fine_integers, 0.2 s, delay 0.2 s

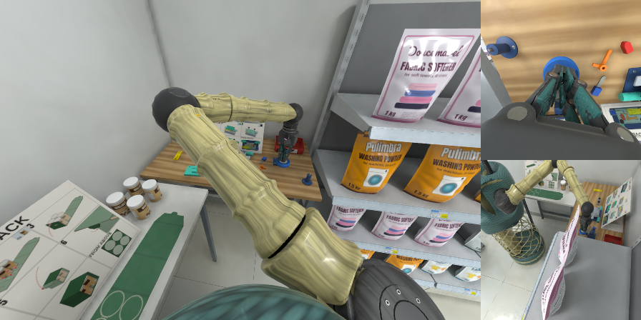R 582 -577 103, -1 0 -100, 89 45 -1, 7. Base. Head -30 38. Camera 124 -45 601, 68 -40 -62, -51 -86 0
58234,-57720,10315,-16416,-26712,134,676,0,0,0,-5323,6632

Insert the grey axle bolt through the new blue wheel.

58254,-57752,10276,-16295,-26780,130,1991,-1,1,0,-5313,6626
